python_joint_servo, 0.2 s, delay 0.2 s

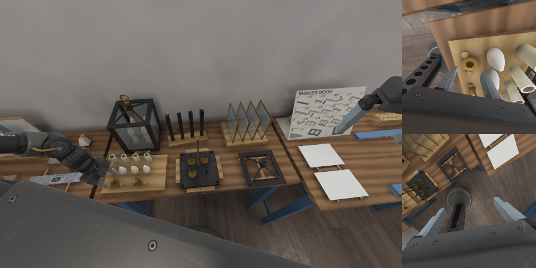R joints -33 140 52 121 -72 37 163, 427 -308 506, 0 0 -100, 0 -100 0, 110. L joints 69 82 -120 105 -37 0 15, 276 505 71, 0 -24 -97, 100 -2 0, 54. Torso joints 934. Base. Head 14 52. Camera 122 18 773, 60 15 -79, 25 -97 0
right.servo_j([-0.576, 2.443, 0.916, 2.112, -1.255, 0.644, 2.839])
right.gripper.move(0.110)
left.servo_j([1.209, 1.433, -2.102, 1.826, -0.638, -0.007, 0.261])
left.gripper.move(0.054)
torso.move(0.934)
base.move(0.000, 0.000, 0.000)
head.move(0.249, 0.907)

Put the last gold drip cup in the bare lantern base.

right.servo_j([-0.574, 2.440, 0.916, 2.116, -1.256, 0.644, 2.841])
left.servo_j([1.121, 1.367, -2.122, 1.747, -0.529, 0.003, 0.252])
